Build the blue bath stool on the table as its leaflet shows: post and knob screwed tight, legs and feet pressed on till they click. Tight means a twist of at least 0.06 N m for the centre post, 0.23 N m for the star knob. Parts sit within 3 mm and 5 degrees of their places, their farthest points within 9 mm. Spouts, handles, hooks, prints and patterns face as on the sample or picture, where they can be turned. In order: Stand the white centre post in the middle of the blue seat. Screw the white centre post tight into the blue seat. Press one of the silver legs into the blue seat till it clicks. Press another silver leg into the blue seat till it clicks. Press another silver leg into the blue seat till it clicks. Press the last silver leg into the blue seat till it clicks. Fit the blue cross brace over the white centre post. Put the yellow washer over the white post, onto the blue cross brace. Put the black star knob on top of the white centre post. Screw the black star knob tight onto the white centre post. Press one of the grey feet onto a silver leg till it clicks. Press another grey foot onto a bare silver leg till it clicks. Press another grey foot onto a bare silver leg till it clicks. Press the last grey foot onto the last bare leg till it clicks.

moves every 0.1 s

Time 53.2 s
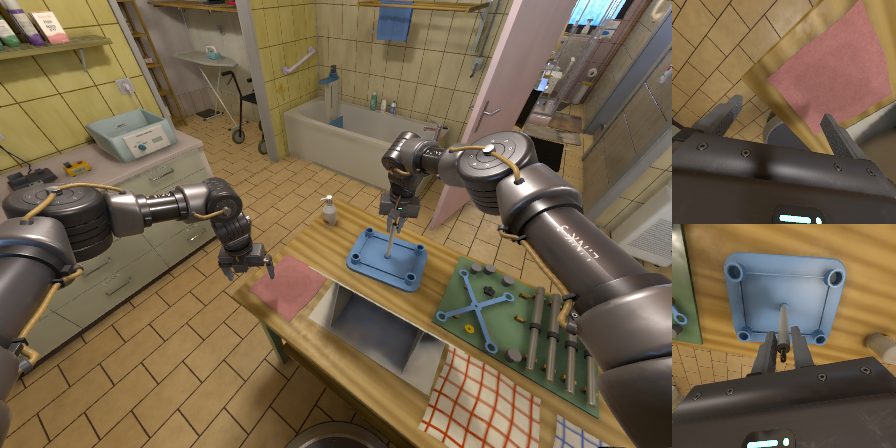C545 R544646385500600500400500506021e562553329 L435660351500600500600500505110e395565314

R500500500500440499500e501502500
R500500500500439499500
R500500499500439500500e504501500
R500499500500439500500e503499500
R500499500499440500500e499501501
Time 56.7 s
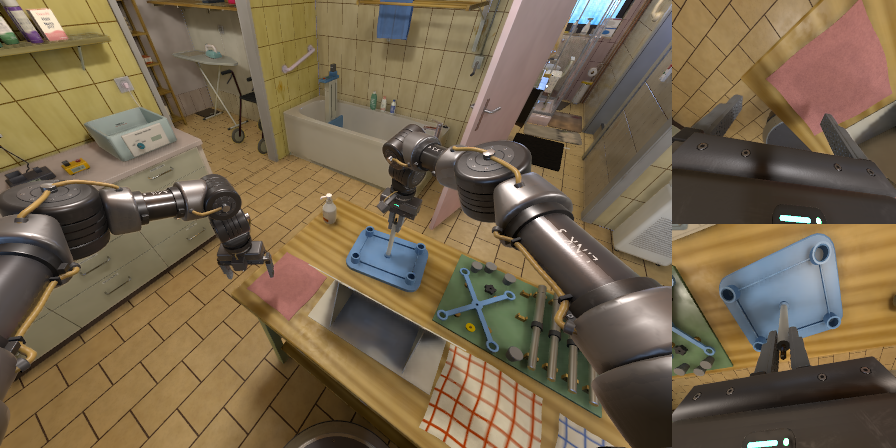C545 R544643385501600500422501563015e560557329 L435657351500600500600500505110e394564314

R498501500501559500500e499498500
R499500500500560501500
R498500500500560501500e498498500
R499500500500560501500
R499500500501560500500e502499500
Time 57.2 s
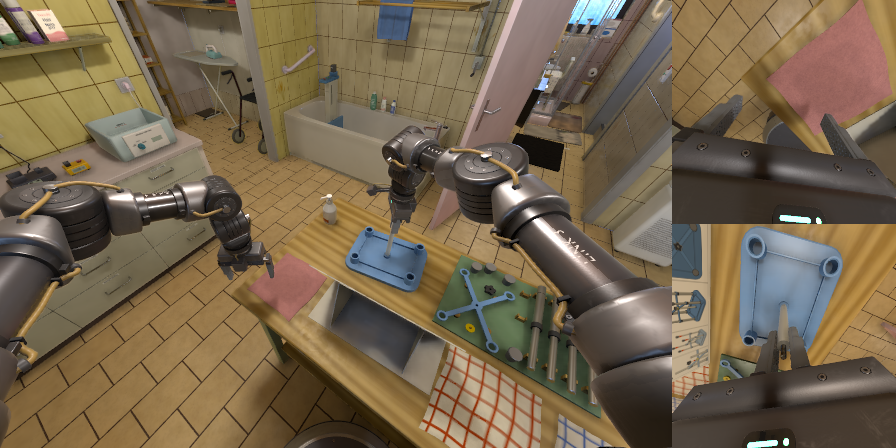C545 R544644385500600499510501599015e559558329 L435658351500600500600500505110e395564314

R500500500501560500500e502500501
R500500500501560500500e503498500
R500500501500560501500e501498500
R500500501500560501500
R500500501501560500500e502500500
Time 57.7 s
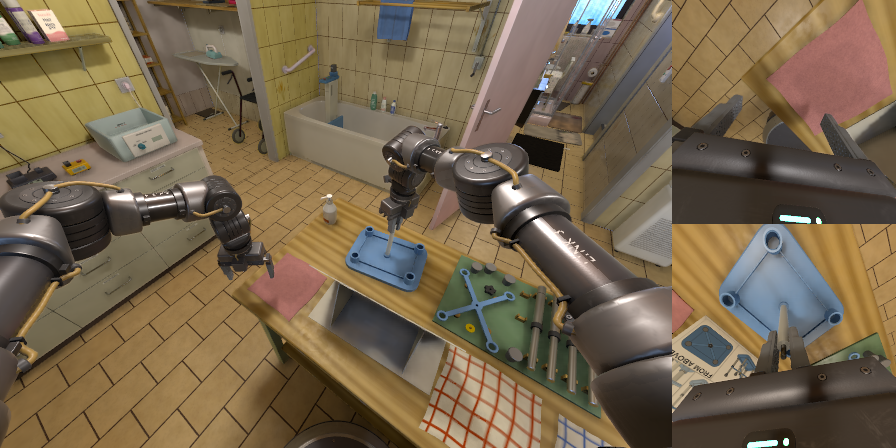C545 R544644385500600499589501545015e560558329 L435658351500600500600500505110e395564314

R500500500500560500500e502498500
R501500500501560500500
R501500500500556500500
R501500500500552500500
R500500500500539500500
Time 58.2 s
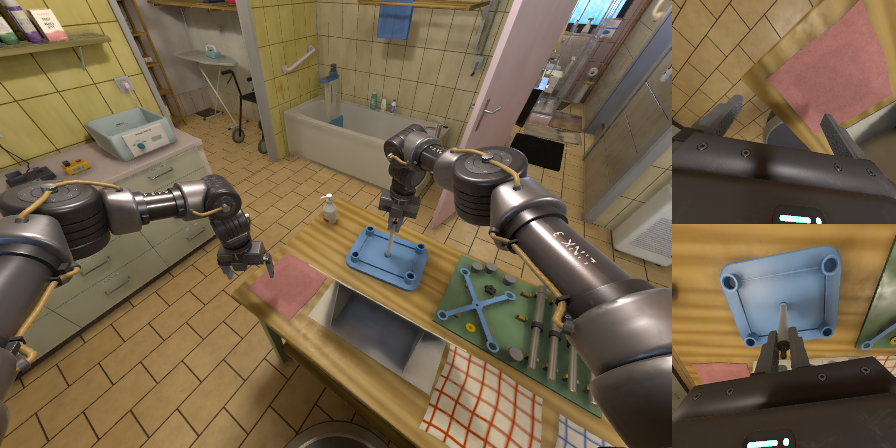C545 R544644385500600499590500455015e559559329 L435658351500600500600500505110e394564314

R500500499500521500500
hold
hold
hold
R501500499500500500510
R501500499500500500506
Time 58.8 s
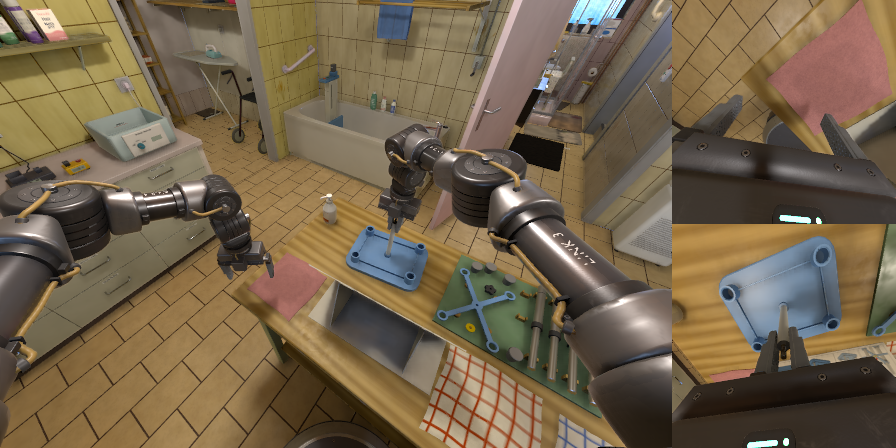C545 R544644385500600500584500446015e558560328 L435658351500600500600500505110e394564314

hold
R500500500
R499500500500491500500
R499500500500475500500
R500500500500458500500
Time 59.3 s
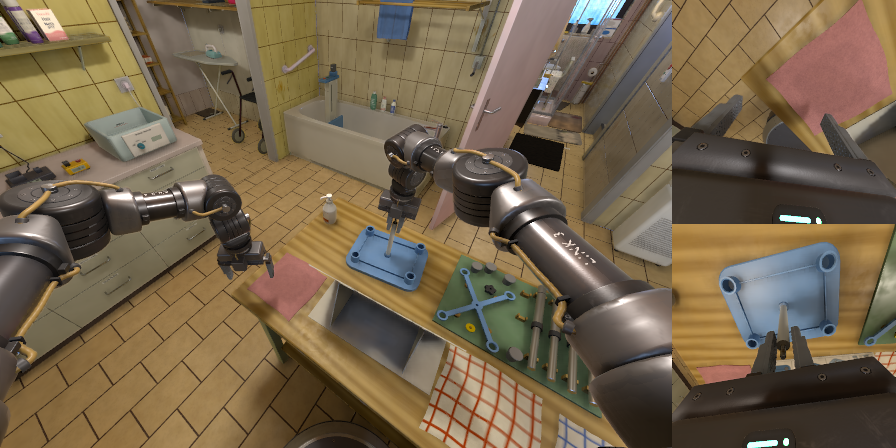C545 R544644385500600499593500464021e559559329 L435658351500600500600500505110e395564314

R501499501500447500500e505488501
R500499500500443500500
R500499500500441500500
R499500500500440500500
R500500500500440500500
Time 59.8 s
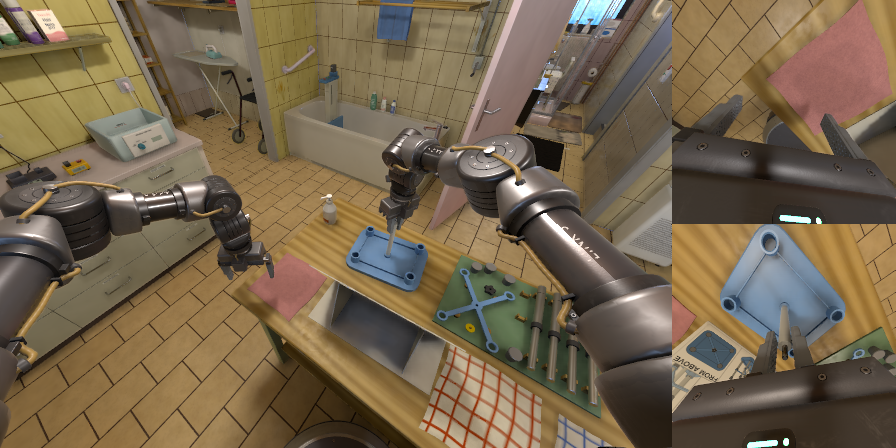C545 R544644385500600499583501556021e561555329 L435658351500600500600500505110e395564314

R500500500500440499500e500493500
R501500500500440499500e499498500
R500500500500441500500e500501500
R500500500500440500500e501502500
R500500500500440499500
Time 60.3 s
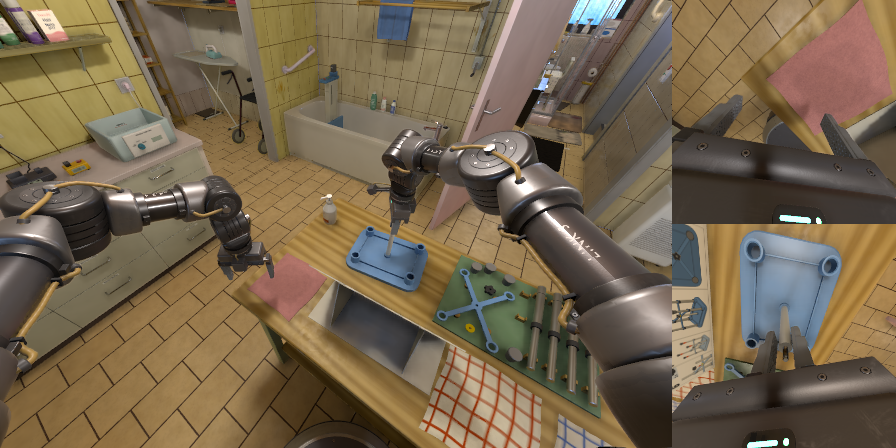C545 R544645385500600500498500600021e561553329 L435658351500600500600500505110e395564314

R500500500500440499500e499499500
R500499500500440499500
R500499500500440500500e502502500
R500499500500440500500
R501500499499440500500e501501499
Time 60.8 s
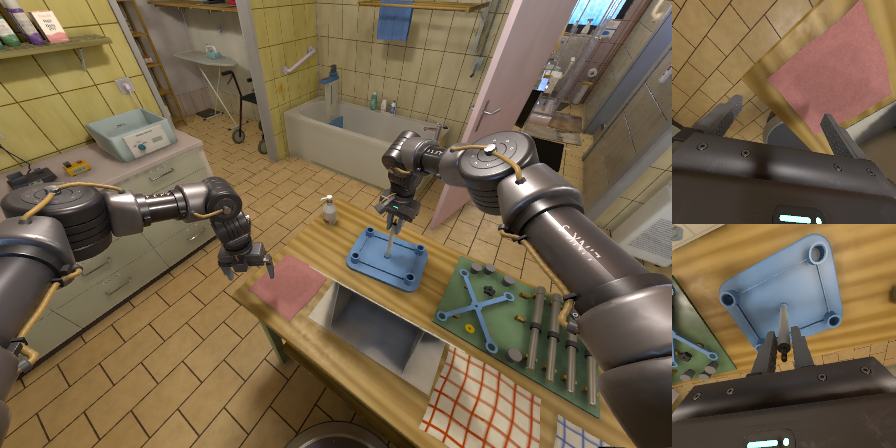C545 R544645385500600500415500552021e562553329 L435659351500600500600500505110e395565314

R501501499500439499500e501501501
R499500500500440499500
R499499501500440500500e500500500
R500501499500441500500e502502501
R500500500500440500500e504501500
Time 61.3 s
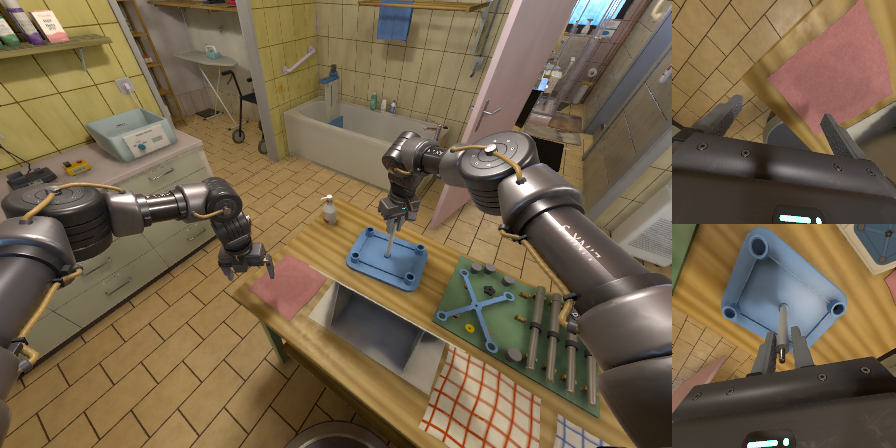C545 R544646385500600500406500466021e562554329 L435659351500600500600500505110e395565314

R501499500500440499500e502498500
R500501499500440499500e501502500
R500498500500440499500
R500499500500440500500e500499501
R500500500499440500500
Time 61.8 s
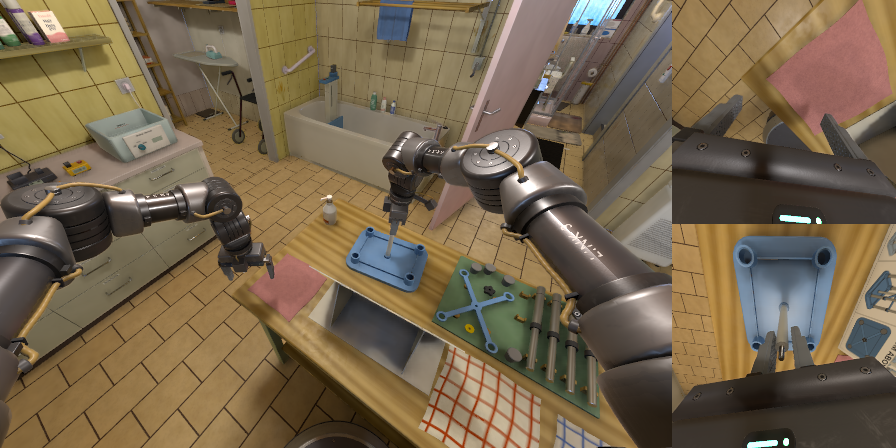C545 R544645385500600500478500402021e562553329 L435659351500600500600500505110e395565314

R500500500500443500500e501498500
R500501500500448499500
R500500500500461499500
R500499500500479500500
hold
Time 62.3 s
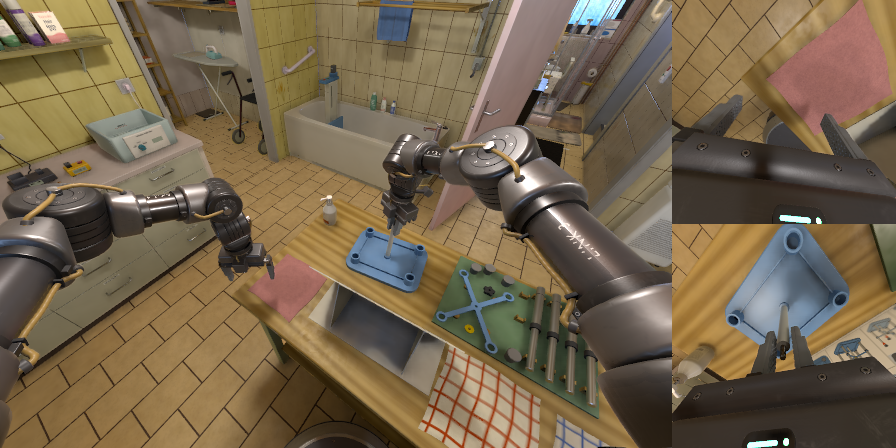C545 R544646385499600500550500413021e562551329 L435660351500600500600500505110e395565314

hold
R500500500500500500497
R500500500500500500496
R500500499
R500500499500501500497
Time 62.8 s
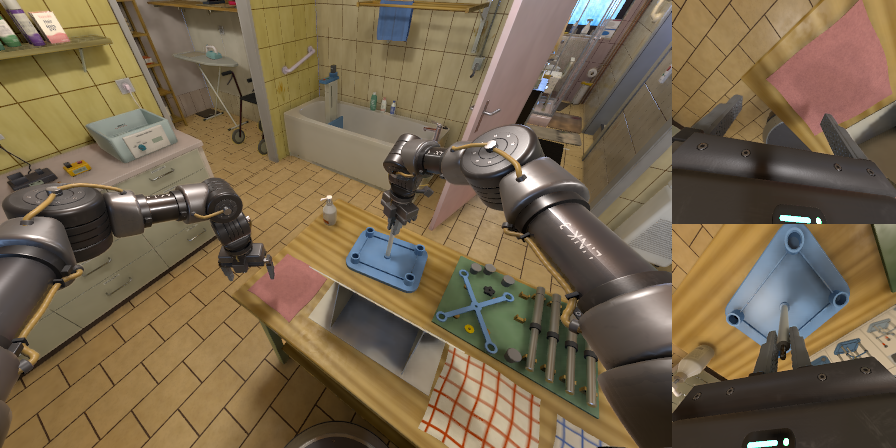C545 R544646385499600500550501413015e562551329 L435660351500600500600500505110e395565314

hold
hold
R500500500500509500500
R500500500500525500500
R500500500500541500500
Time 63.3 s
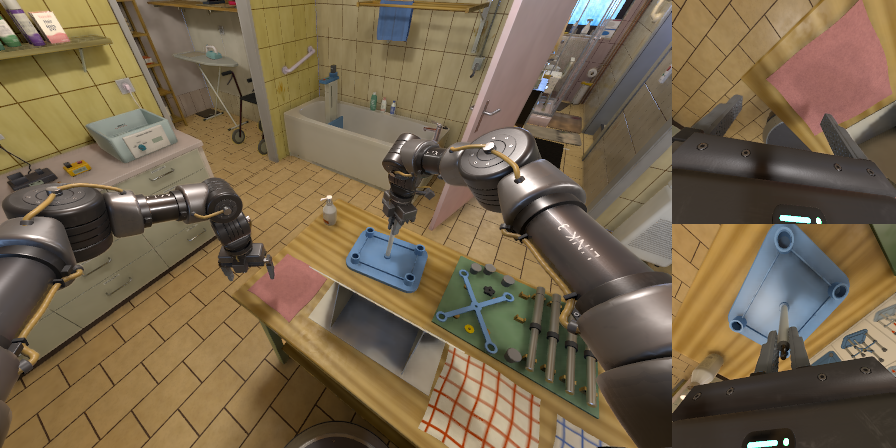C545 R544646385500600500538500407015e562552329 L435660351500600500600500505110e395565314

R501500500500552500500
R501500500501557501500
R500500499501560501500
R500500499500560500500
R500500499500560500500
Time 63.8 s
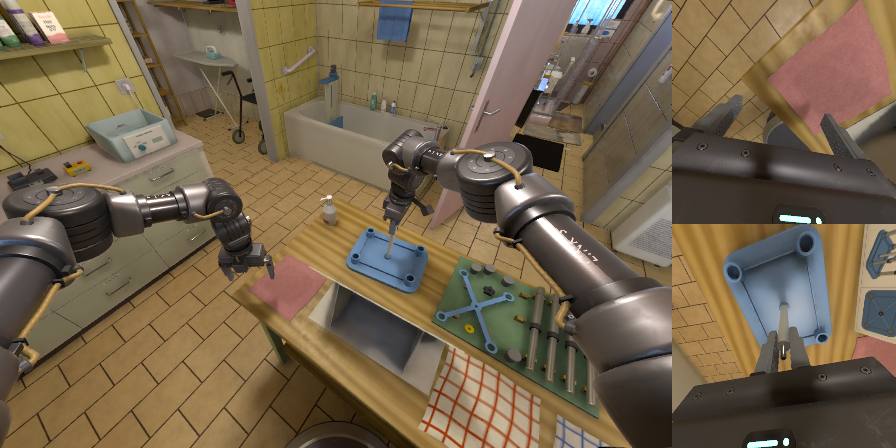C545 R544646385500600500439500420015e561557329 L435660351500600500600500505110e395565314

R500500500500560500500e499505500
R500500500501560500500
R500500499501560500500e503501501
R500500499501559500500e501499501
R500500500500559500500e497497500
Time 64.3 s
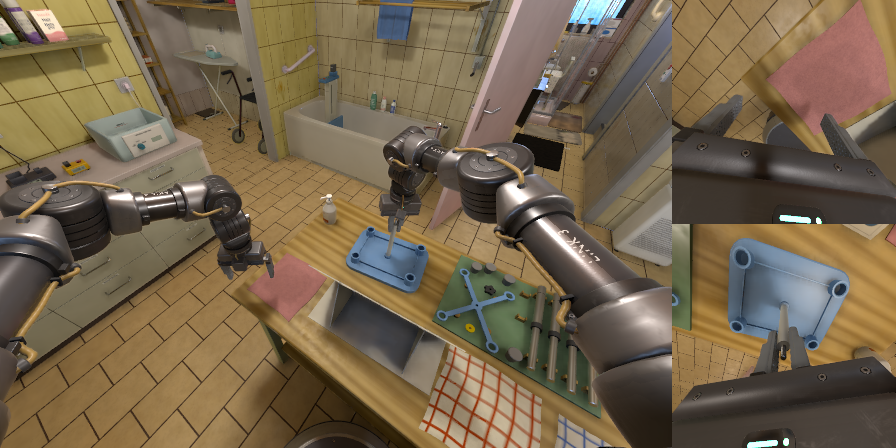C545 R544645385500600500400500507015e561558329 L435658351500600500600500505110e394564314

R499500500500560500500
R499500500500560500500e497500500
R499500500501560500500
R499500500501560500500e499498500
R500500500500560500500
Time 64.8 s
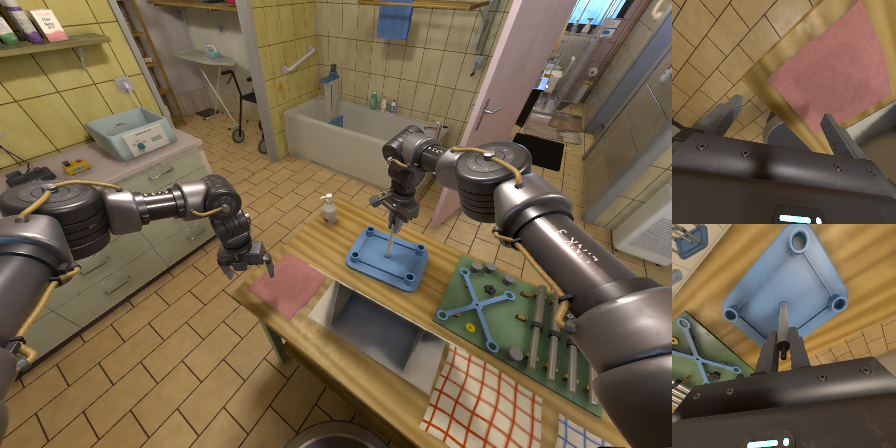C545 R544644385501600500452501588015e560558329 L435658351500600500600500505110e394564314

R499500500500560501500e498499500
R499500500500560500500e501498500
R500500500501561500500
R500500500500561500500e499500500
R500500500500560501500
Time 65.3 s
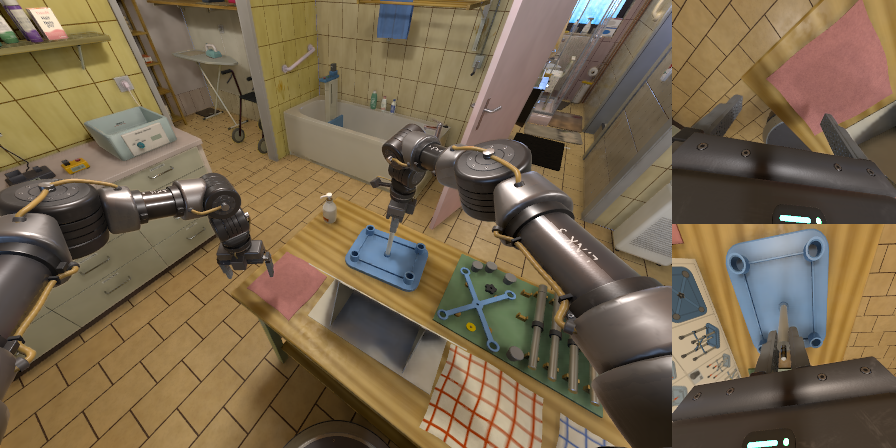C545 R544644385500600499548501587015e560557329 L435657351500600500600500505110e394564314

R500500500501560500500e500499500
R500500500501560500500e502499500
R501500500500560500500e501497500
R501500500500560501500
R501500500500560500500e500502500
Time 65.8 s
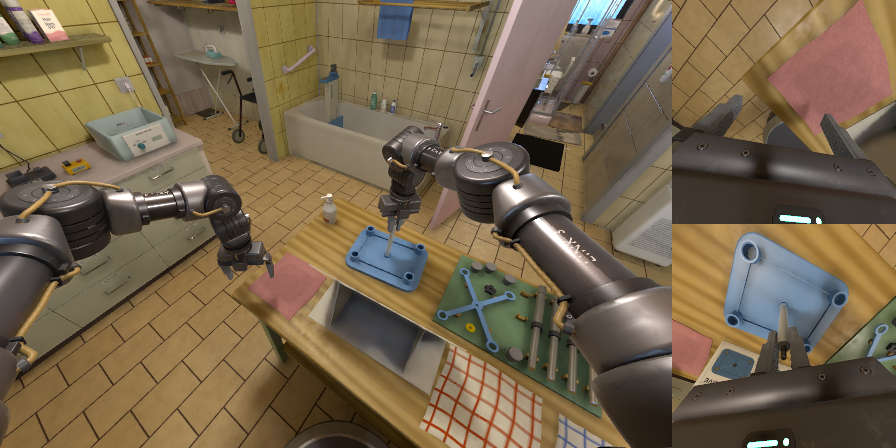C545 R544644385499600499600501507015e560557329 L435658351500600500600500505110e395564314

R501500500500557500500
R501500500500552500500
R501500500501539500500
R500500500501521500500
hold
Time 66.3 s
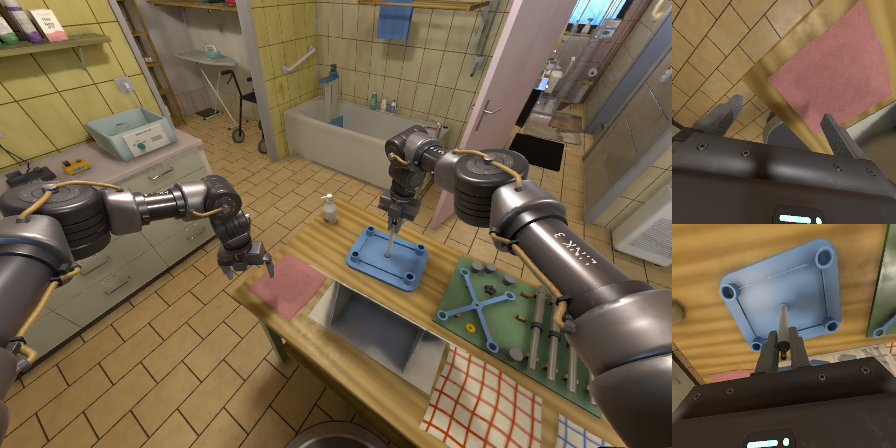C545 R544644385500600500585500447015e559560328 L435658351500600500600500505110e395564314

hold
hold
R500500499500500500506
hold
hold
R500500500
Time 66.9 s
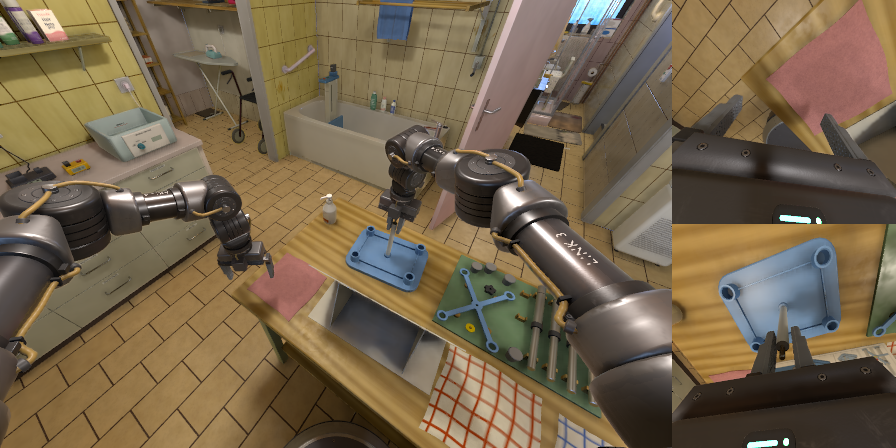C545 R544644385500600500584500446021e560560329 L435658351500600500600500505110e394564314

R500500500500491500500
R500500501500475500500
R500499501500459500500e503490501
R500499500500447500500
R500499499500442500500
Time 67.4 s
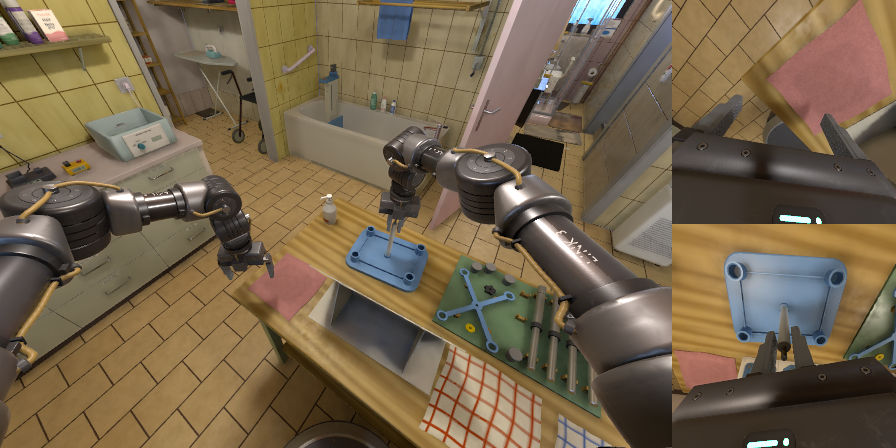C545 R544645385500600500599500490021e561557329 L435658351500600500600500505110e395564314

R500500499499441500500
R500499501500441499500
R500500501500440499500
R500500500500440499500e500494500
R500500499500440500500e501500500
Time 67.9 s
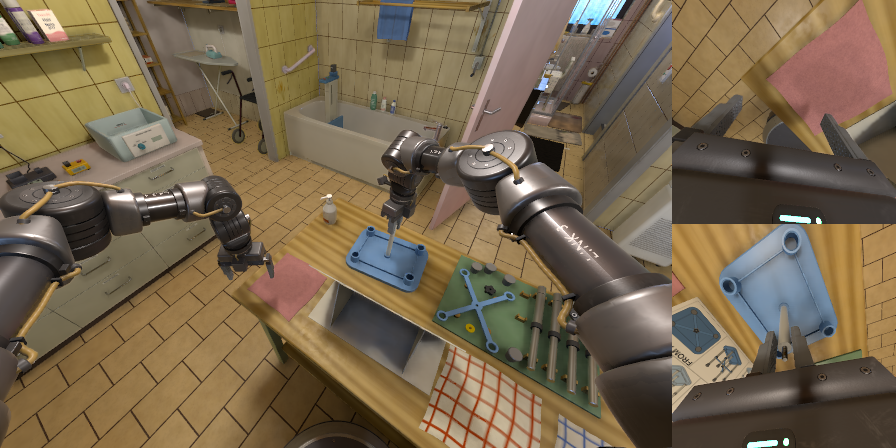C545 R544645385500600499563500578021e561553329 L435658351500600500600500505110e395564314

R500500500500440500500
R501500500500440500500e501502500
R500500500500441499500
R499500500500440499500e500501501
R500499500500440499500
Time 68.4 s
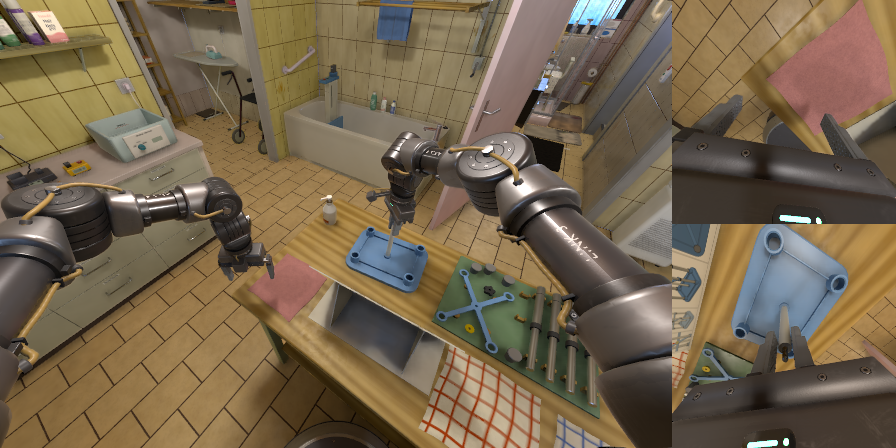C545 R544646385500600500469500595021e561554329 L435659351500600500600500505110e395565314

R500499500500440500500e502502500
R501499500500440500500
R500500499499440499500e499501500
R501501499500440499500e500500500
R499500500500439499500e501501500
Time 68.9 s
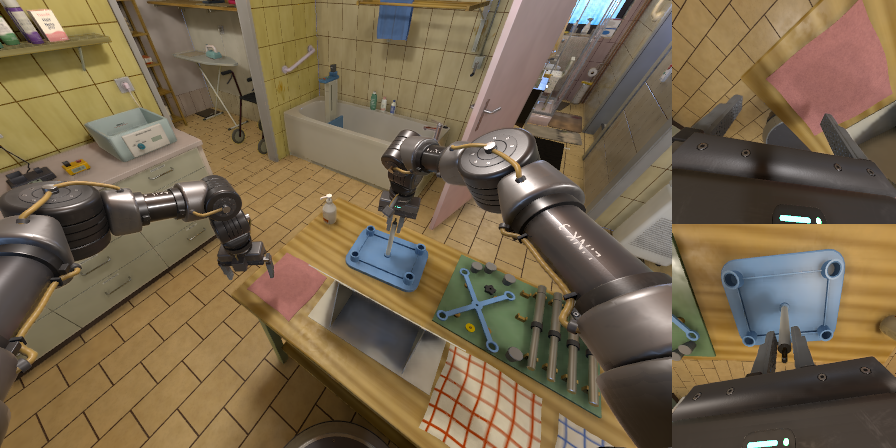C545 R544645385501600500403501524021e561553329 L435658351500600500600500505110e394564314

R500498501500440500500e502499500
R500501499499440500500
R500499500500441500500e502500500
R500500500500440499500
R501500500500441499500e501502499
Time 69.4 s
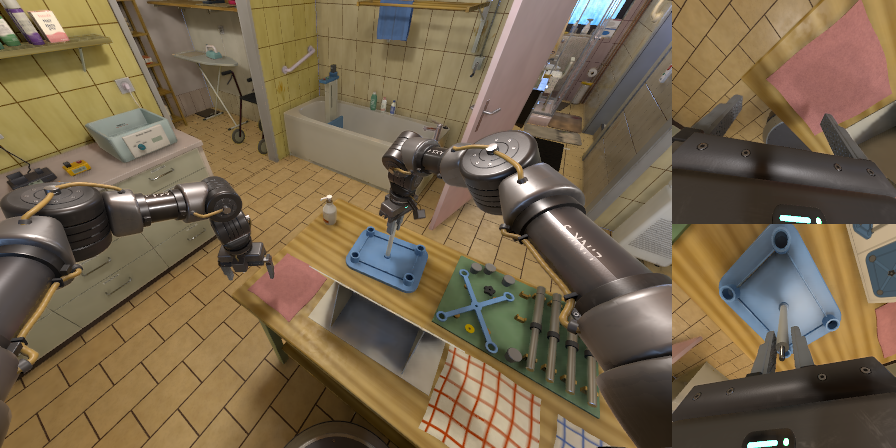C545 R544646385500600501427500432021e562553329 L435659351500600500600500505110e395565314

R500501499500440499500
R500500500499440500500e501501501
R500498500499440500500e499499501
R500499500499443500500
R500499500500448500500
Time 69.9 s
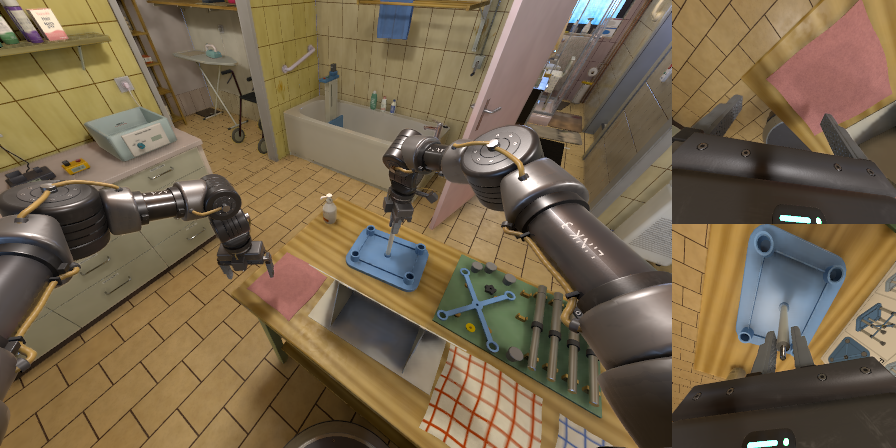C545 R544644385500600500517500401021e562551329 L435658351500600500600500505110e394564314

R500501499500462500500
R500500500500480500500
hold
hold
R500500500500500500497
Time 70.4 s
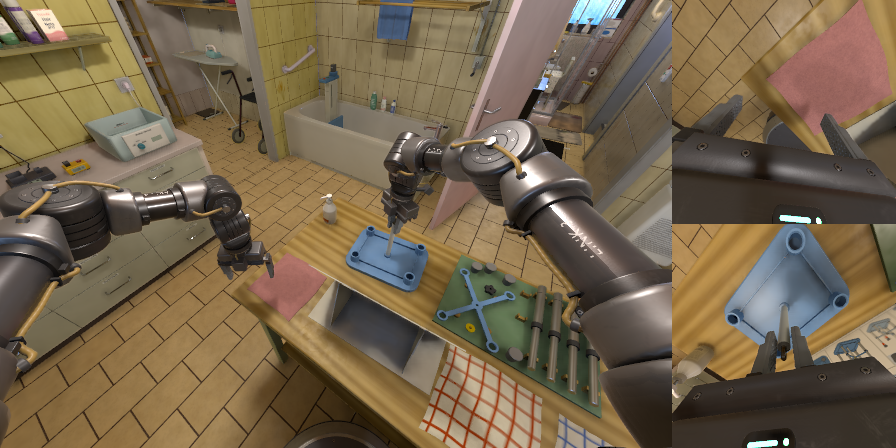C545 R544644385499600500550500413021e562549329 L435658351500600500600500505110e394564314

hold
R500500499
R500500499500500500497
hold
R500500500500500500497
hold
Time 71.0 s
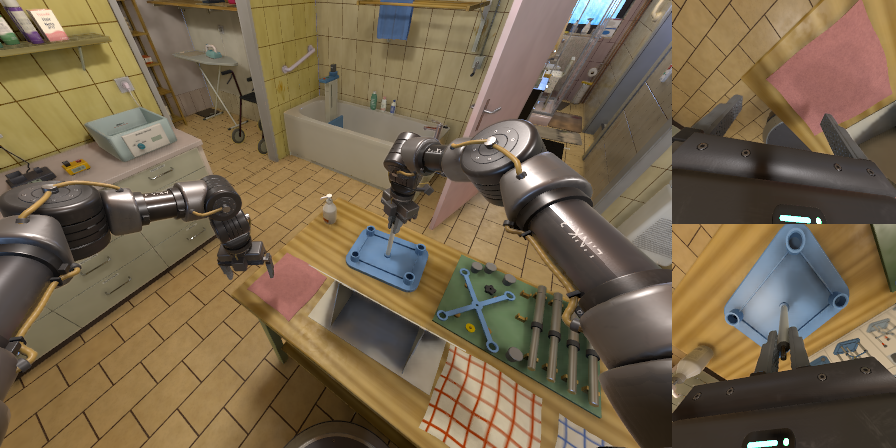C545 R544644385499600499550500413015e562549329 L435658351500600500600500505110e394564314

hold
R500500500501509500500
R500500500501525500500
R500500500500542500500
R501500500500552500500
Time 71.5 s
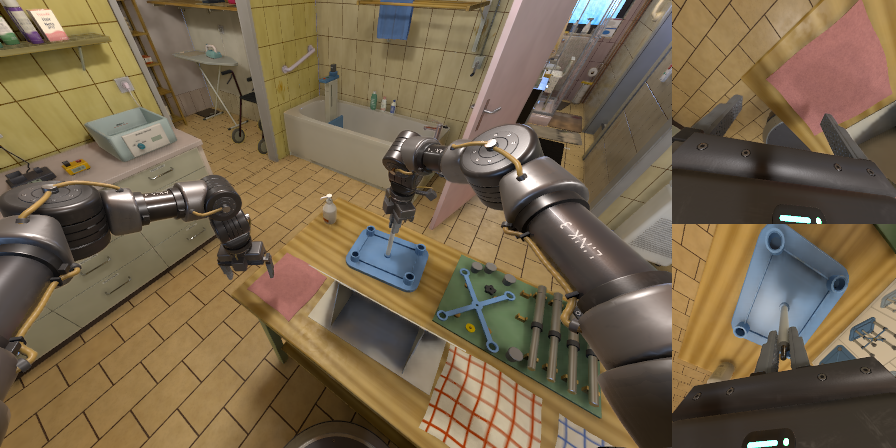C545 R544644385500600500514500401015e562551329 L435658351500600500600500505110e394564314

R500500499501557501500
R500500499501559501500
R501500499500560501500
R501500499500560500496
R500500500500559500508
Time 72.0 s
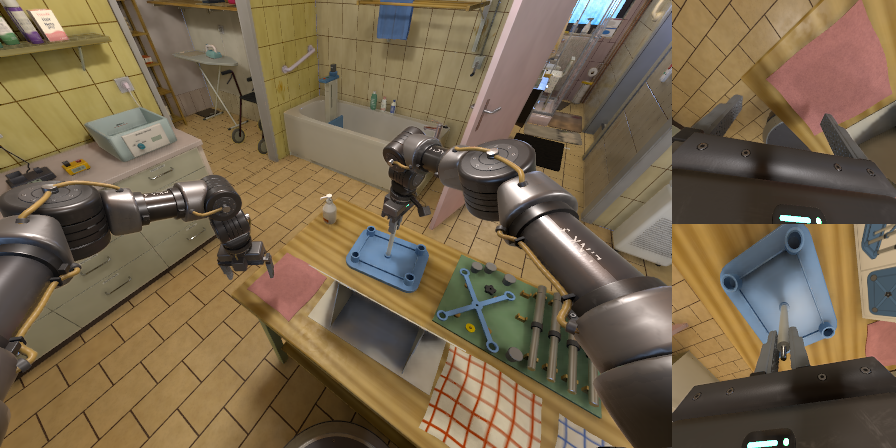C545 R544644385500600500425500433015e561556329 L435658351500600500600500505110e394564314

R500500500500560500500e496503500
R500500500501560500500
R500500500501560500500e501499500
R499500500501560500500e499500500
R499500500500560500500e496498500
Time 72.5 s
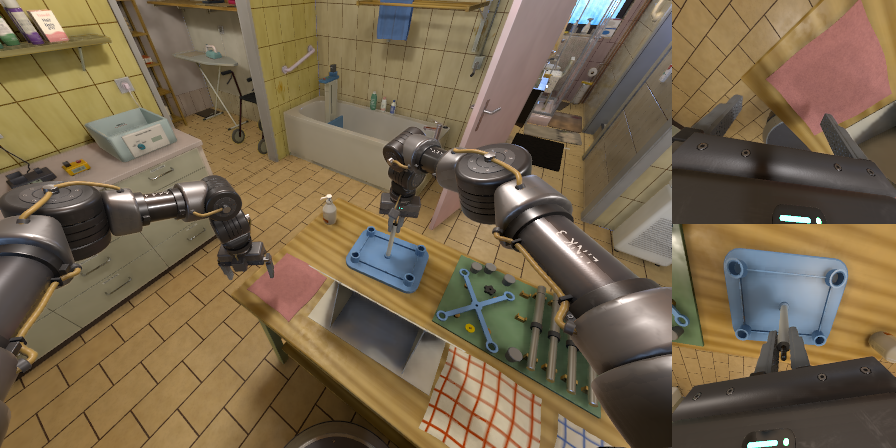C545 R544645385500600500404500527015e560558329 L435658351500600500600500505110e394564314

R499500500500560500500
R499500500500560500500e497499500
R499500500500559500500
R500500499500560500500e500497500
R500500499501560500500
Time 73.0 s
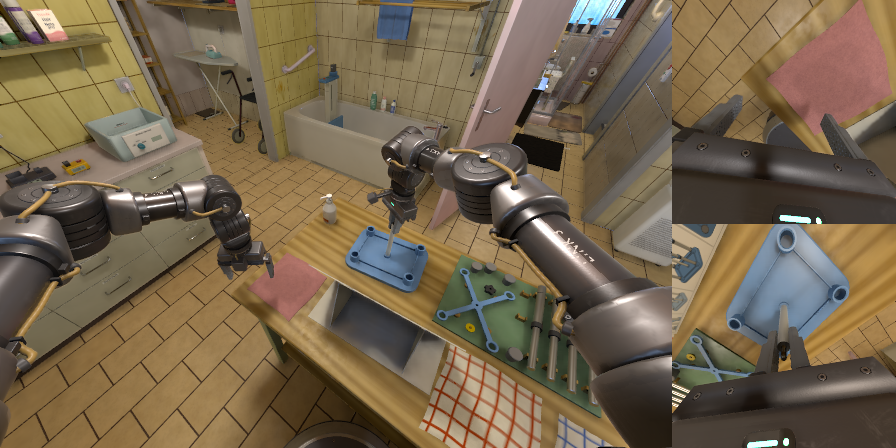C545 R544645385500600499461501592015e559558329 L435658351500600500600500505110e394564314

R500500500501560500500e502498500
R500500500500561501500e500500500
R500500500500560501500e500500500
R500500500501561501500e502502500
R500500500501560500500e502501500
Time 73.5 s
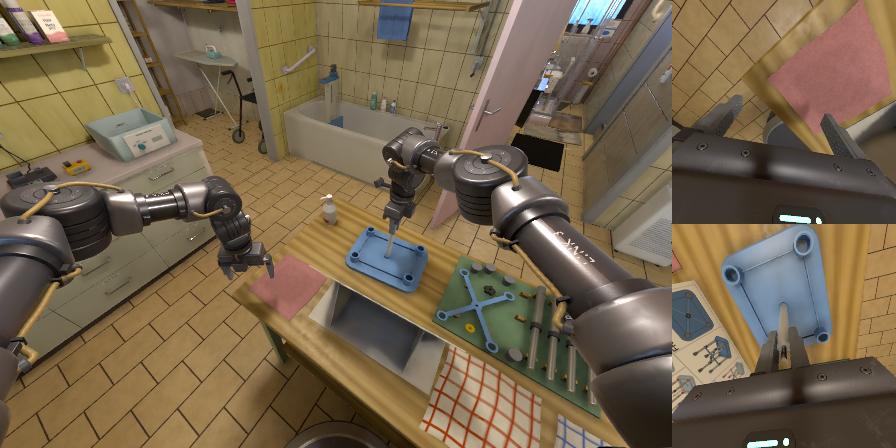C545 R544646385500600499565500576015e560559329 L435659351500600500600500505110e395565314

R500500501500560500500e500498500
R500500501500559500500
R500500501500560500500e501499500
R500500500501560500500
R500500500501557500500e502499500
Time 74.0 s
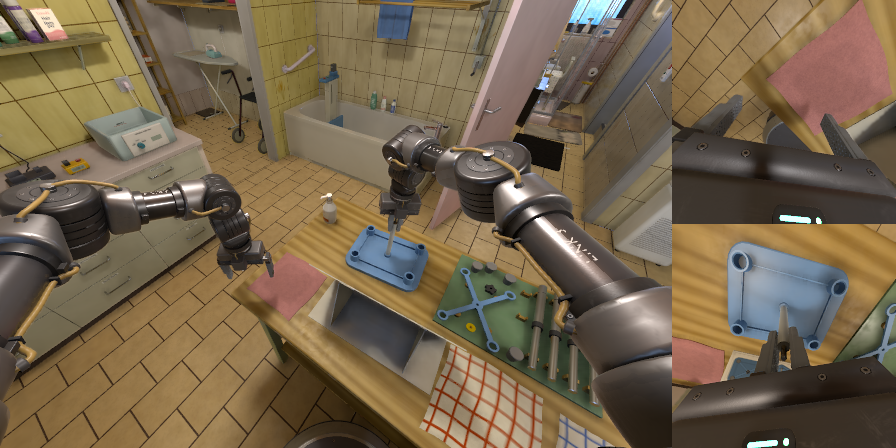C545 R544644385500600499600500497015e560557329 L435657351500600500600500505110e394563314

R501500500501552500500
R500500500500538501500
R500500500500521500500
hold
hold
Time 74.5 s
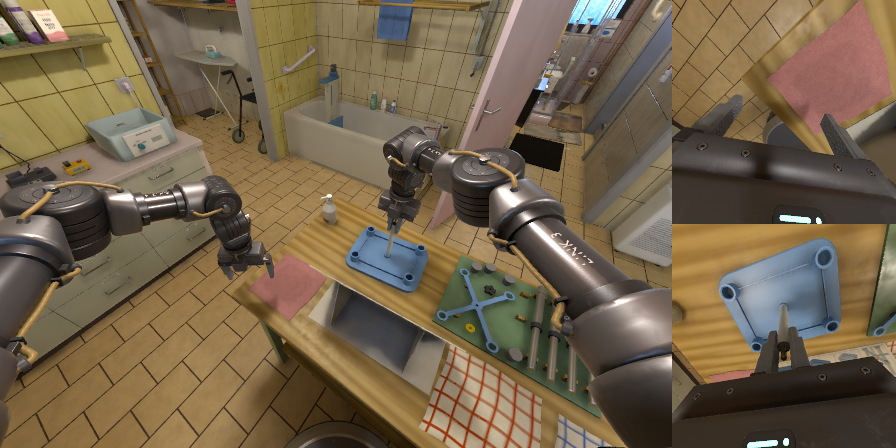C545 R544645385500600499584500446015e558559329 L435658351500600500600500505110e394564314

hold
R501500499500500500510
R501500499500500500506
hold
hold
